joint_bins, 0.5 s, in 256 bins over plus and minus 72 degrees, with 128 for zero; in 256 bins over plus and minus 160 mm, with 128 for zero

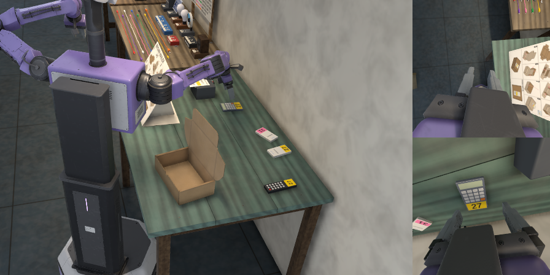R joints 97 37 52 52 -61 -75 -80, 658 -448 89, 13 -28 -95, 90 44 0, 94. L joints 148 70 63 128 -51 -111 104, 448 280 383, 48 14 -87, 26 -97 -2, 34. Torso joints 772. Base. Camera -1329 -684 1229, 80 14 -59, 22 -97 7

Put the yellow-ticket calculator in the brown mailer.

115 126 126 117 127 142 121 255 128 128 128 128 128 128 128 91 128 128 128 128
